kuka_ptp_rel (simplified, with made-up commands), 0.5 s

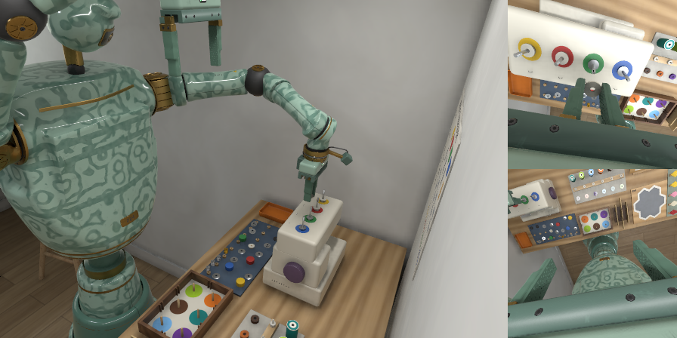R joints 149 -1 -104 57 -90 137 -172, 382 10 712, 6 0 -100, 0 -100 0, 110. L joints 104 46 -112 80 128 -92 59, 531 326 313, -1 -1 -100, 1 -100 1, 22. Torso joints 429. Base. Camera 801 -520 847, -42 78 -46, 87 50 4

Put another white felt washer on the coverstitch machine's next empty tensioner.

R: PTP_REL {A1 -0.07, A2 0.03, A3 -0.06, A4 -0.05, A5 -0.02, A6 -0.01, A7 -0.09}
L: PTP_REL {A1 -2.93, A2 -1.48, A3 0.39, A4 -2.77, A5 -1.67, A6 2.30, A7 -1.89}
L: GRIP(18.2)
